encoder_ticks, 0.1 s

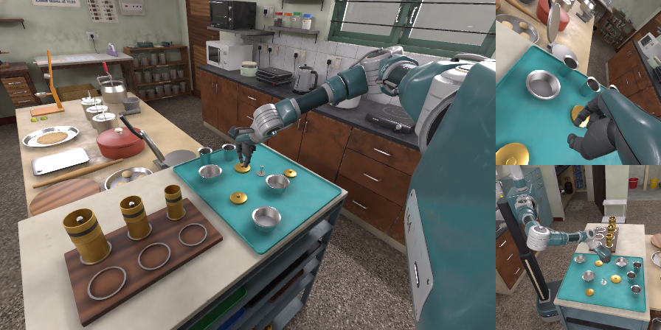R joints 85 77 -113 108 -142 57 -90, 499 -398 104, -1 1 -100, 82 -58 -1, 6, tips 15 32 124, 15 61 125, 6 44 74, -10 40 66, -21 39 60. Torso joints 839. Base. Camera 207 234 559, 33 -76 -56, -90 -43 5
3015,2921,767,3278,437,2701,1024,6,15,32,124,15,61,125,6,44,74,-10,40,66,-21,39,60,839,0,0,2048

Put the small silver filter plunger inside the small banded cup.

2994,2984,765,3245,434,2622,970,6,15,32,124,15,61,125,6,44,74,-10,40,66,-21,39,60,839,0,0,2048
